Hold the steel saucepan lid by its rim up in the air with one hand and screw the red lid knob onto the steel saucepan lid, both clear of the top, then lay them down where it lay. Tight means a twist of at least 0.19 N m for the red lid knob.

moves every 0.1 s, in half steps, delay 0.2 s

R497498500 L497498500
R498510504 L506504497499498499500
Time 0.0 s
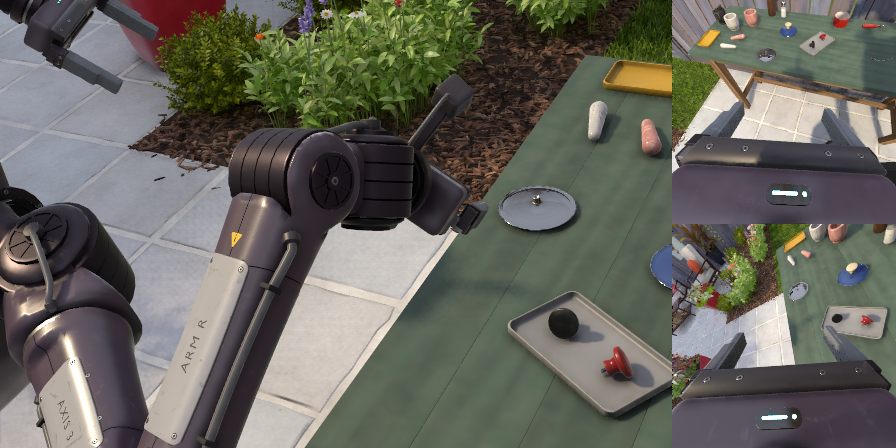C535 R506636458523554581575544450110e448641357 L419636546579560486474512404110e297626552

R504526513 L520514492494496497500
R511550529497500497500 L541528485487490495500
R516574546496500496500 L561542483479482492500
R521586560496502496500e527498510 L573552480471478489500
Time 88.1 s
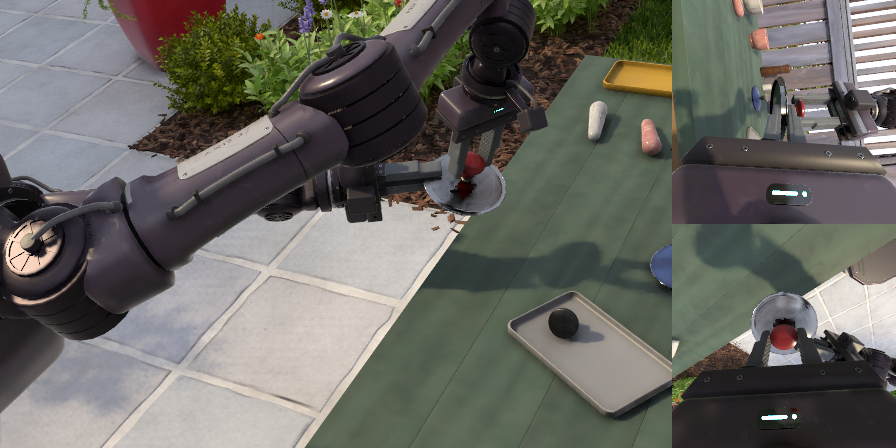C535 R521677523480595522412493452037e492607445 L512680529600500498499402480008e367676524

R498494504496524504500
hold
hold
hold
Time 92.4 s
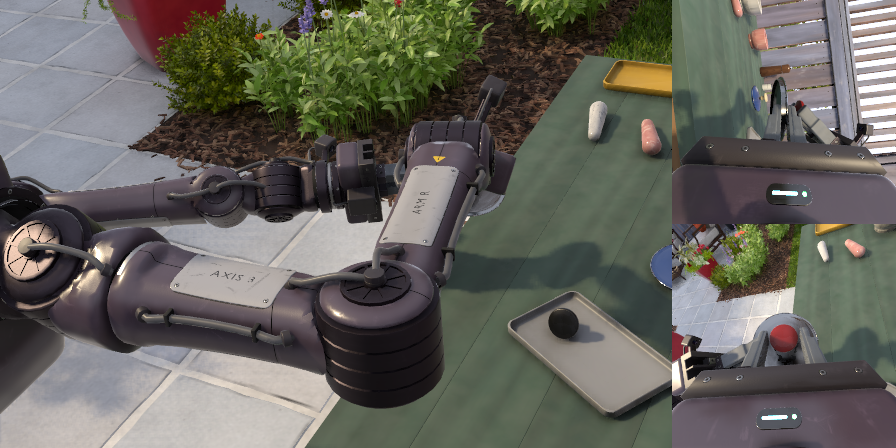C535 R521676525511556582591528469037e491629396 L512681529600499498499402479007e367676524

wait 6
L496496498501500499526
hold
R499498499
hold
hold
R497496500
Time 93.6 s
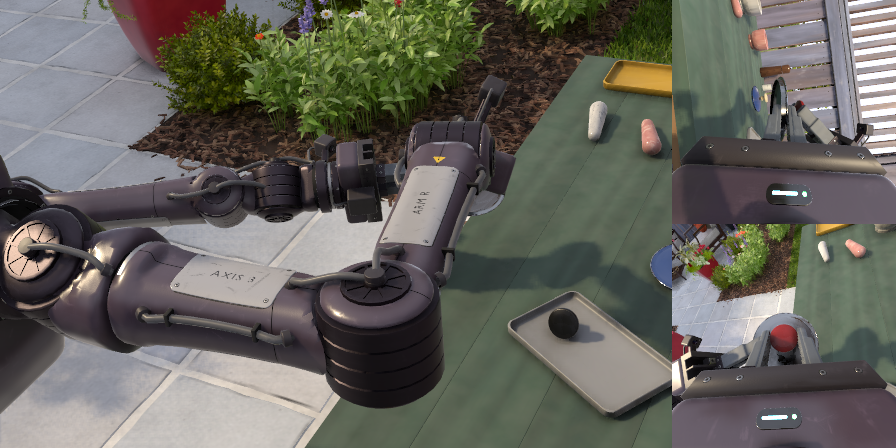C535 R521676525511556582591528469037e491629396 L512680529600499498499402478016e367676524

hold
hold
L486500500
L465500501
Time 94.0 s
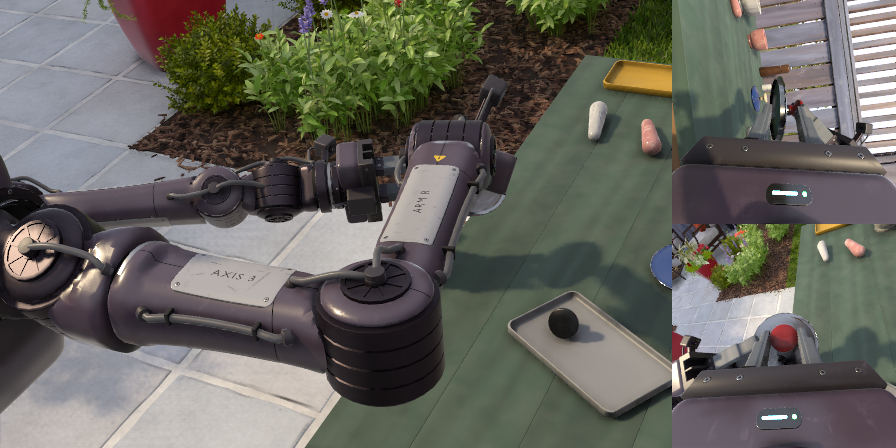C535 R522676525511556582591528468037e491629396 L512680529600499498499402478033e367676524

R503498506499502499500 L442498500500500500536
R515502516496506496500 L425496500
R535508530487514493500 L421498501
R553516546480522491500 L426498501499500499500
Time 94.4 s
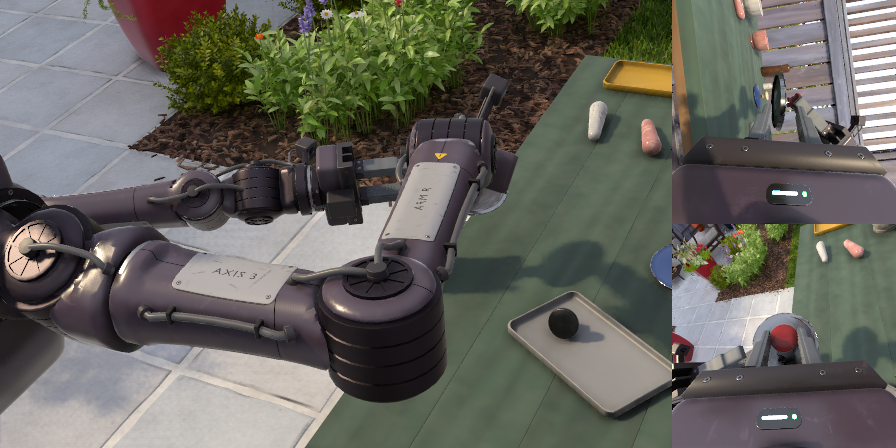C535 R523677527513557581590526466037e492627398 L501681529600499499499402478033e355681528

R564522558475526488500 L441498502
R565530559473530487500 L459498501
R560540556475528488500 L476498498
R553554549478524488500 L489498497
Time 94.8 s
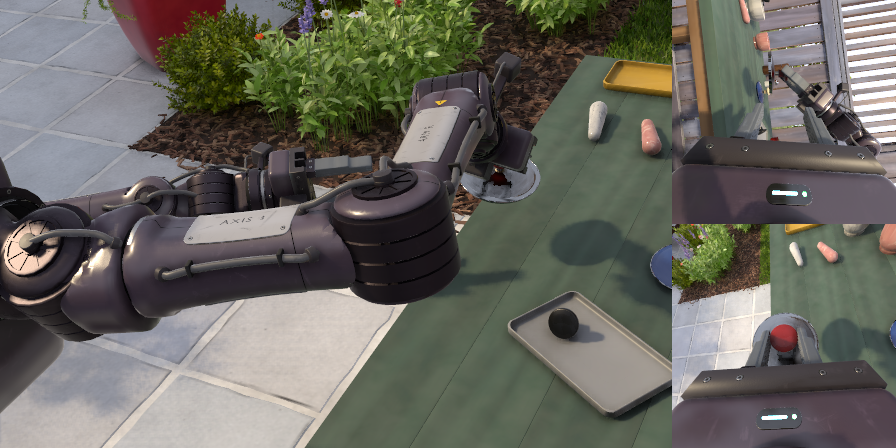C535 R537682539532569565584512447037e497618421 L489681529600499499499402479070e343685530

R542564538485518490500
R525568523492510494500
R510556510 L497496497
R501538501501502499500
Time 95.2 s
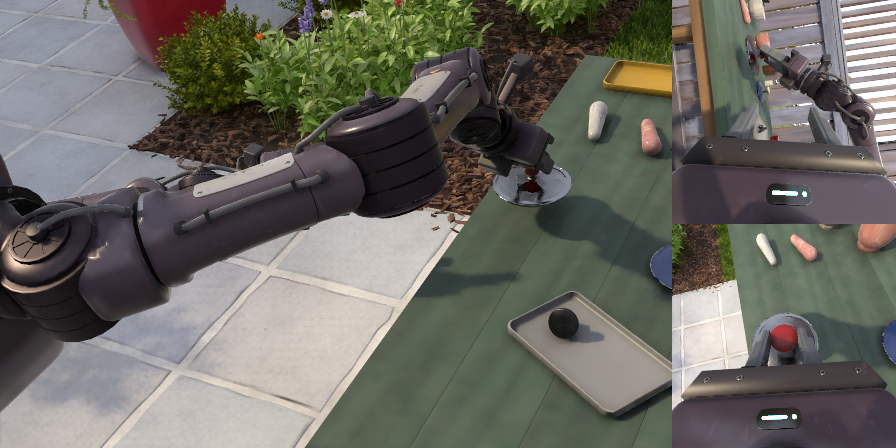C535 R546696548544574551576500435037e495619443 L487681529600499499499402479069e342685530

R500520497
hold
hold
hold
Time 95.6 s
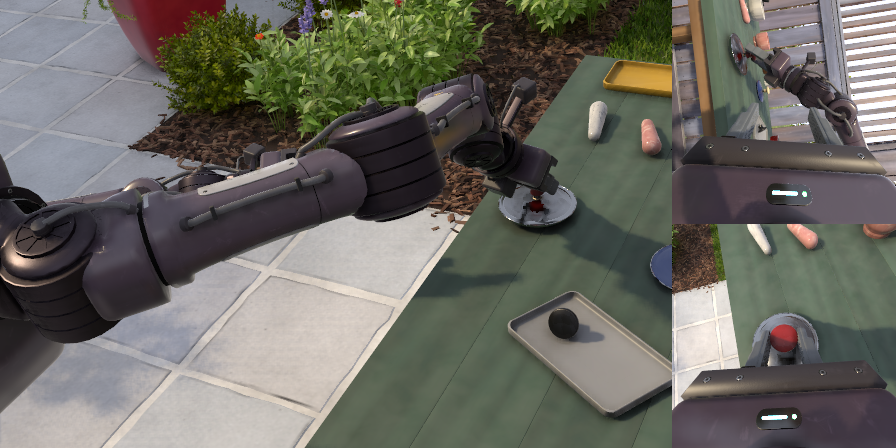C535 R547702548544573551576500435037e495622445 L487681529600499499499402479069e342685530

hold
R496498498
R496502498
R496506498
R499508499e500516508
R499508499e500518506
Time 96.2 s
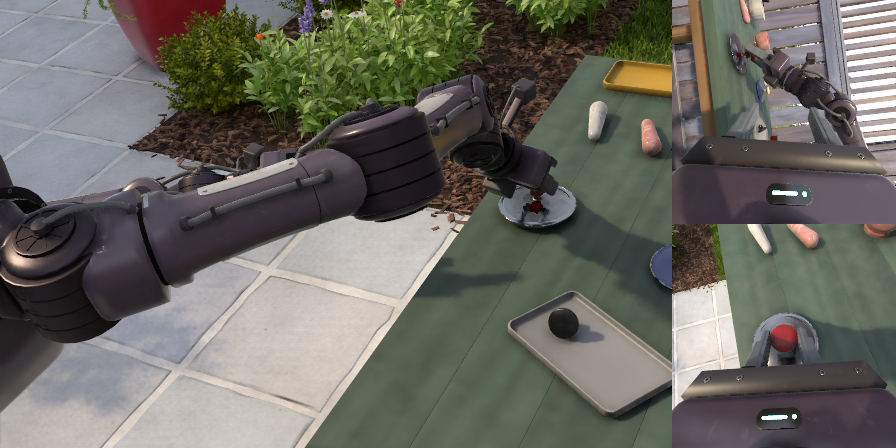C535 R547703548544573551576500435037e495623445 L487681529600499499499402479069e342685530

R497508497e500514506
R497510497e500512508
R497498497e498502507
hold
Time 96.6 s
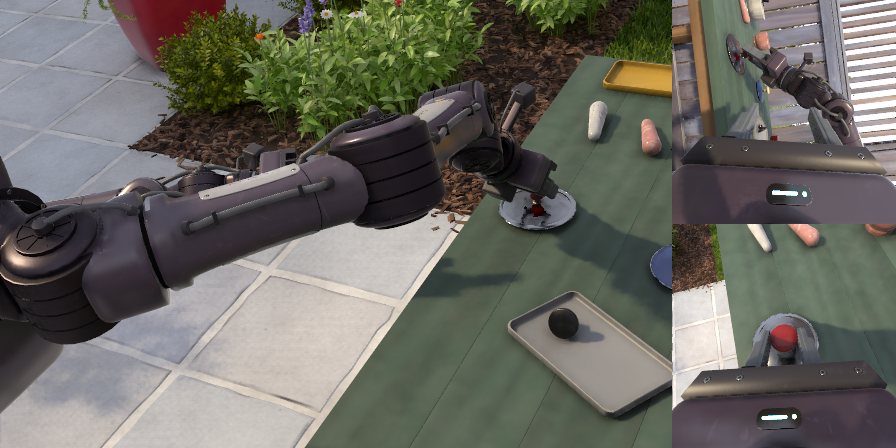C535 R547704548545573552576499435037e496625445 L487680529600499499498402479069e342685530

hold
hold
hold
hold
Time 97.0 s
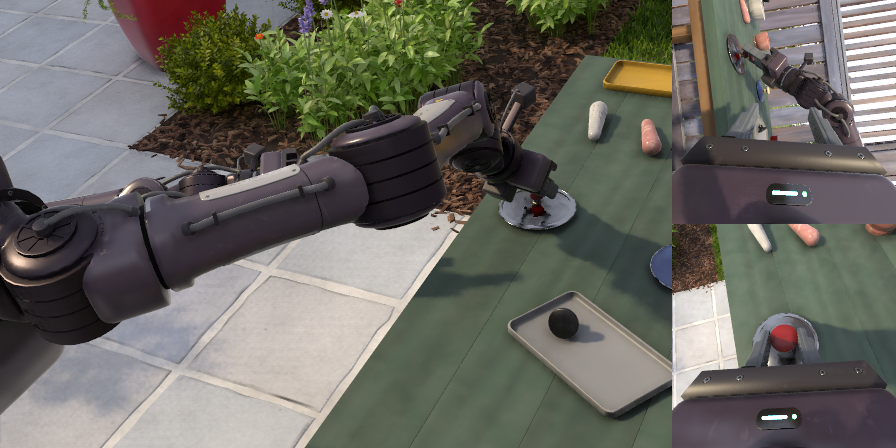C535 R547704548545573552576500435037e495624445 L487681529600499499498402479069e342685531

R497498497500500500522
hold
hold
hold
hold
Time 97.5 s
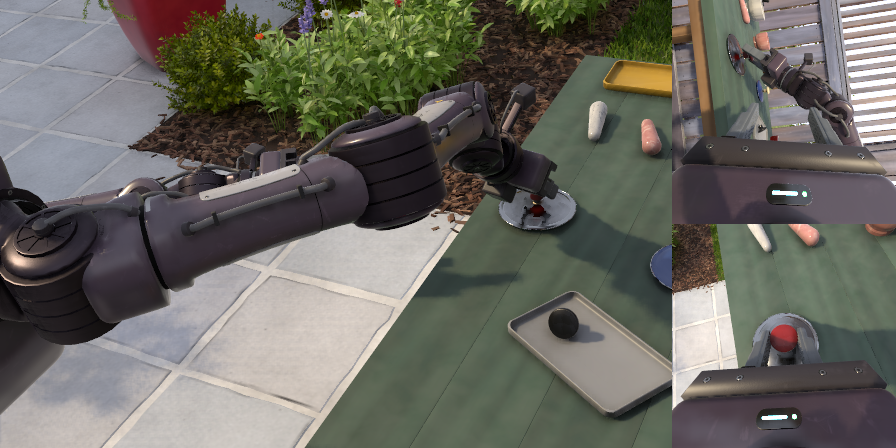C535 R547704548545573552576500435046e496624445 L487681529600499499498402479069e342685531

hold
R496490498
R492472494
R488448487500500500522
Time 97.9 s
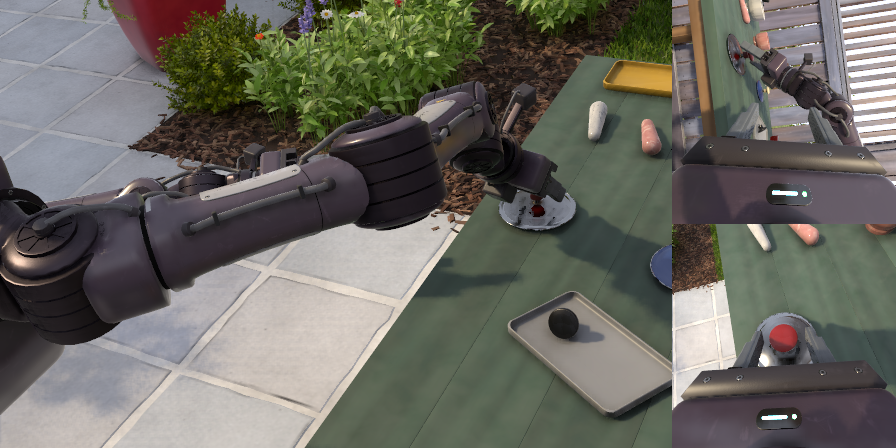C535 R547703548545573552576500435059e496624444 L487681529600499499499402479069e342685531

R482422481
R479408478
R478400477
R479406478
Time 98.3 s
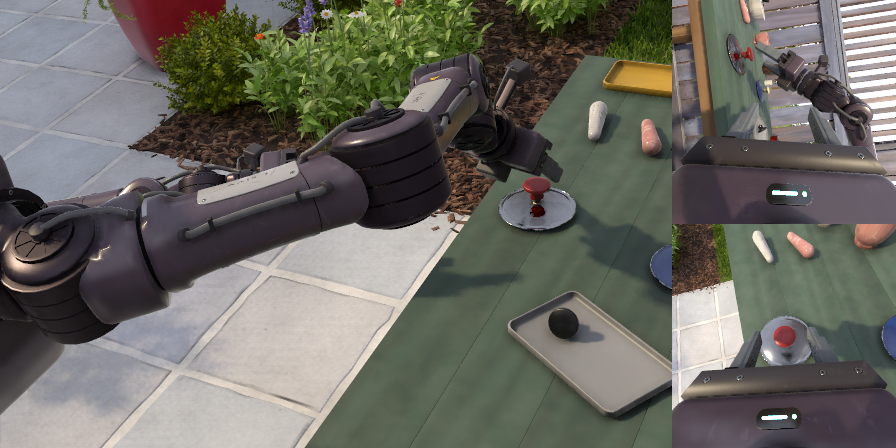C535 R544689545545573552576500435078e496619437 L487681529600499499498402479069e342685531

R483426483
R487450490e496478496
R492476494
hold
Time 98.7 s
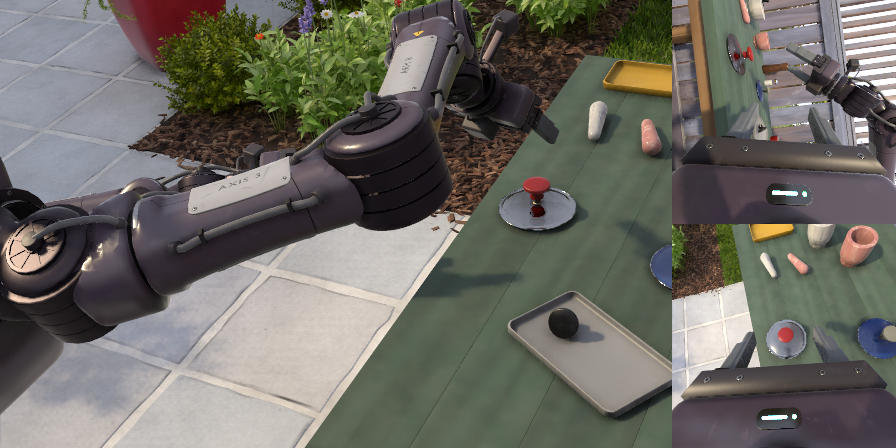C535 R541673541545573552576500435081e496613432 L487681529600499499498402479069e342685530

hold
hold
hold
hold
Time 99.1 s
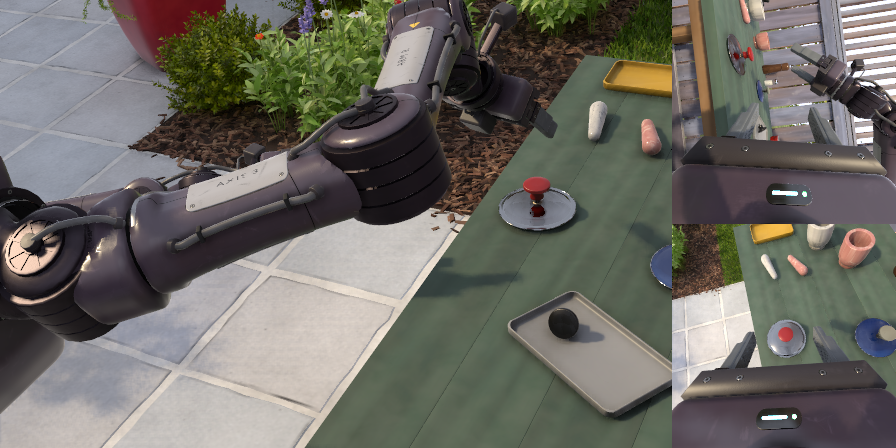C535 R541672541544573552576500435081e496613431 L487681529600499499499402479069e342685530

hold
hold
hold
hold
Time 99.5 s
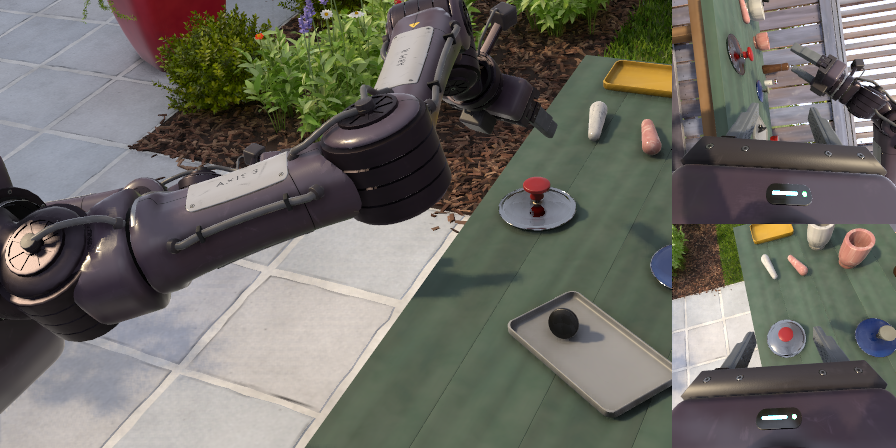C535 R541672541544573552576500435081e496613431 L487681529600499499498402479069e342685530

hold
hold
hold
hold
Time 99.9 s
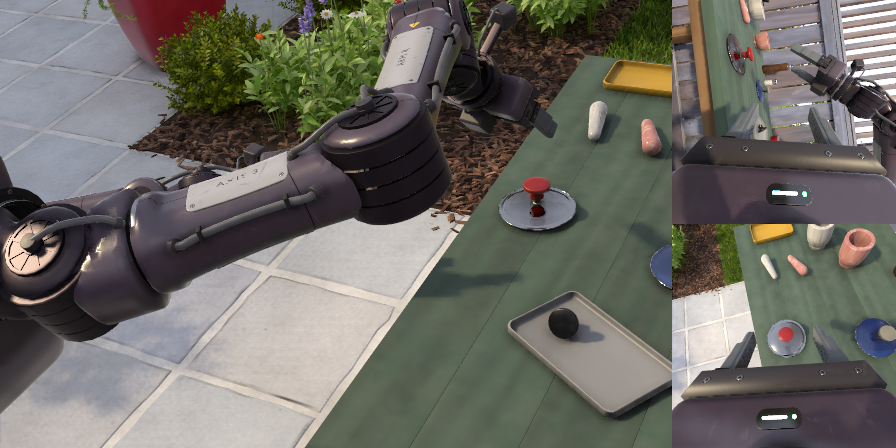C535 R541672541544573552576500435081e496613431 L487681529600499499498402479069e342685530

done
